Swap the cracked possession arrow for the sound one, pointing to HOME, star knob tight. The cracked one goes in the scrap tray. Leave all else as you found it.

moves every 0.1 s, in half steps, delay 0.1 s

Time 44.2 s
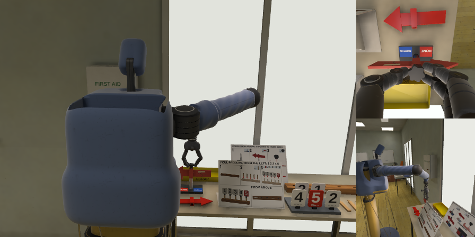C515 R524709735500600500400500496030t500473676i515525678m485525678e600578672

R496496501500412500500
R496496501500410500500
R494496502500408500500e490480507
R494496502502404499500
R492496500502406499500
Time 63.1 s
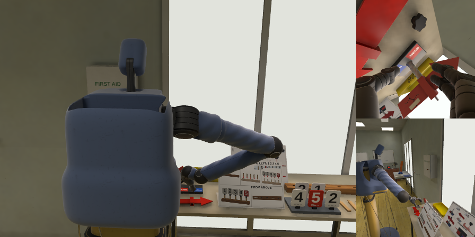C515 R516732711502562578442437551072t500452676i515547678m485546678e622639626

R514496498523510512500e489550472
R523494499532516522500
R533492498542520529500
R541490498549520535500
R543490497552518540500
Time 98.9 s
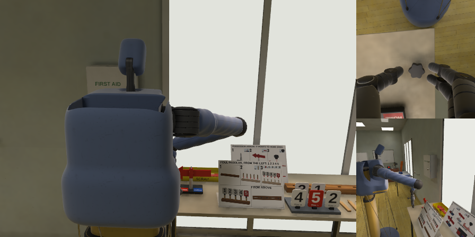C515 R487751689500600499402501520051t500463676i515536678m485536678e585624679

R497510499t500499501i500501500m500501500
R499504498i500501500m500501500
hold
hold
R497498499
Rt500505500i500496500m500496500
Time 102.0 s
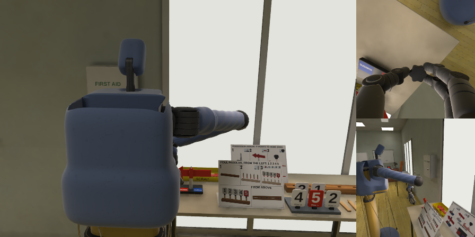C515 R493735691504595530414518452029t500476676i515526677m485528678e590613679

R518472509512438479500
R518472511509436476500
R517472516507436475500
R517472516506438473500e531476480
R517470516504438474500e529468478
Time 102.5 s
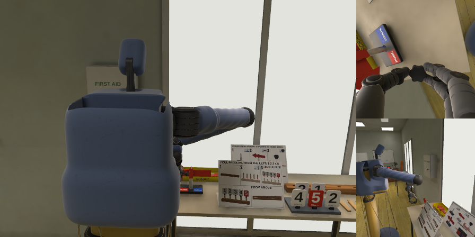C515 R499728695503592540463538415029t500476676i515526677m485528678e596606675

R516470518504438472500e533470477
R517472520502438472500e536472474
R517472522500438473500e533468473
R517470522499438471500
R518468526499438471500
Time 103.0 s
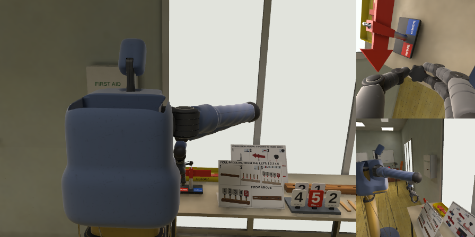C515 R503721701502591542522541411029t500476676i515526677m485528678e601599671

R518470526497438471500
R519470528496438472500
R518470530496436472500e525464478
R516470533494436473500
R519470534494438475500
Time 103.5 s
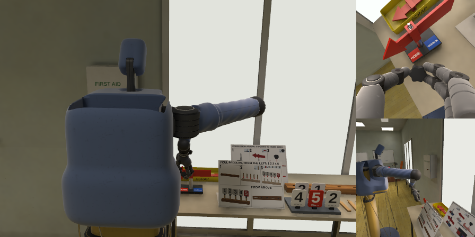C515 R509714709501592540578524442029t500476676i515526677m485528678e606590666

R519470534492436475500
R519470534490436476500e512464484
R518470536487436479500
R519470540482436483500
R519470542479436486500
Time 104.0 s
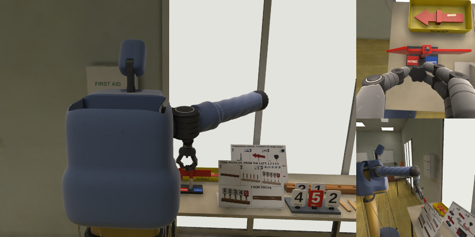C515 R516706721499596529600500504029t500476676i515526677m485528678e609578663

R518470545477436488500
R517472543474438489500e477462522
R514476540474442491500
R511482536479448492500
R510492526483462493500
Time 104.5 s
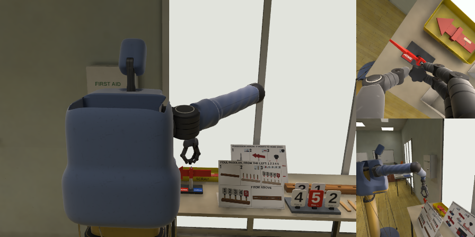C515 R521700732497600506581499558029t500476676i515526677m485528678e602570669

R507500517490474495500
R504506505494486495500
R497506499
Rt500512496i500491498m500489497
R497498499
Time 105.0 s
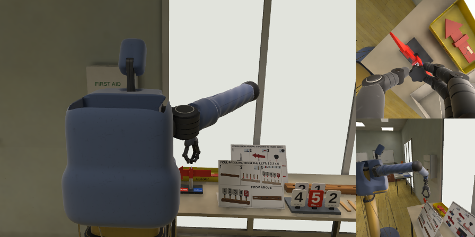C515 R522702734500600500573501568029t500475676i515526677m485528678e598569673

hold
hold
R497504499502496499500
R497512499502492499500
R499516498500492500500
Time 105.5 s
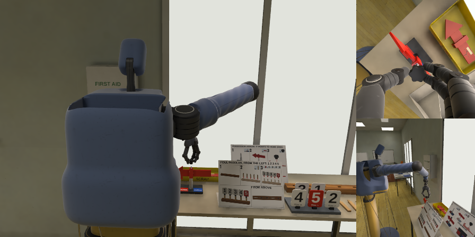C515 R522703734500600500571500570029t500475676i515526677m485528678e598570673

R499514498500492500500
hold
R497500497
hold
hold
hold
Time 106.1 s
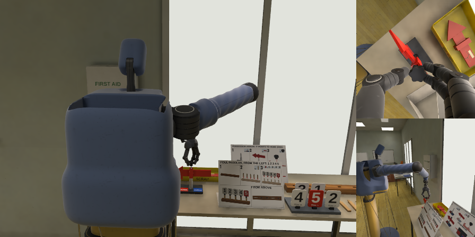C515 R522706734500600500569500573029t500475676i515526677m485528678e598571674

R499500498
R499504498
R497506497
R497506497
R497506499
R497508499
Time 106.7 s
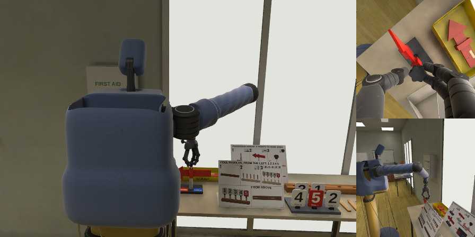C515 R522708734500600500569500573029t500475676i515526677m485528678e598572674

R497508499
R497506499
R497504499
R497508499t500514496i500490497m500487497
Rt500516495i500488497m500486496
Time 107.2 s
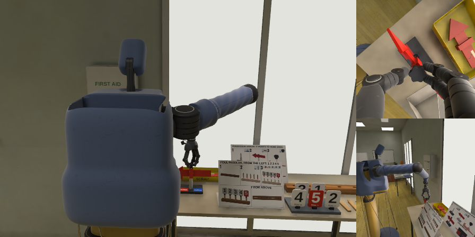C515 R522709734500600500569500573029t500475676i515526677m485527677e597573674

R497496499t500518494i500487496m500485495
hold
hold
hold
R497498499
